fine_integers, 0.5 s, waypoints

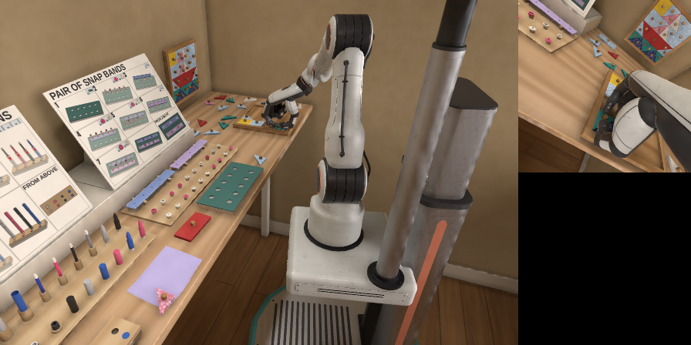R 260 -501 18, 4 -1 -100, 97 -23 4, 5, tips 24 47 154, 25 84 156, 9 62 98, -14 58 88, -30 57 80. Base. Camera 179 801 640, 10 -84 -54, -99 -12 0
26008,-50138,1779,24338,19315,449,500,2382,4672,15424,2533,8402,15648,934,6203,9847,-1442,5779,8753,-3045,5651,7951,0,0,0

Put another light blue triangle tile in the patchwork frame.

28548,-49826,4778,24338,19312,449,553,2388,4623,15445,2532,8557,15650,934,6203,10147,-1442,5779,9053,-3023,5601,8258,0,-1,0
